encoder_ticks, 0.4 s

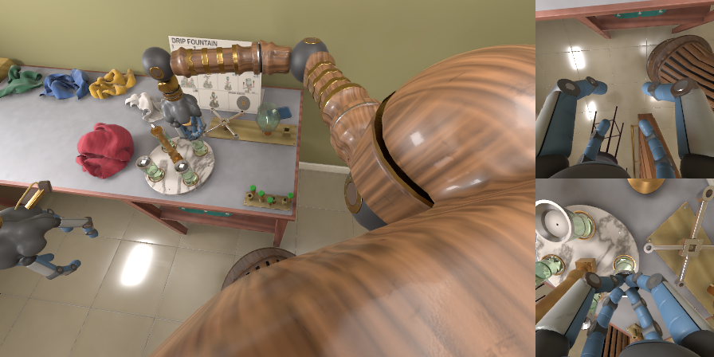R joints 31 79 -90 95 -101 91 14, 699 -78 986, -1 0 -100, -65 -76 0, 13, tips 0 -16 179, 15 0 179, 0 16 179, -16 0 179. L joints 81 92 -96 137 -93 84 -34, 459 360 1050, 0 0 -100, 0 -100 0, 90, tips 0 55 179, 55 0 179, 0 -55 179, -55 0 179. Torso joints 384. Base. Camera 90 -33 1609, 39 -26 -88, -55 -83 0
2403,2942,1024,3129,896,3082,2211,13,0,-16,179,15,0,179,0,16,179,-16,0,179,2970,3099,961,3606,995,3009,1661,90,0,55,179,55,0,179,0,-55,179,-55,0,179,384,0,0,2048

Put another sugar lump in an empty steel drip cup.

2403,2946,1027,3132,901,3085,2213,21,0,-20,179,20,0,179,0,21,179,-21,0,179,2970,3099,961,3606,996,3009,1662,90,0,55,179,54,0,179,0,-54,179,-54,0,179,383,0,0,2048
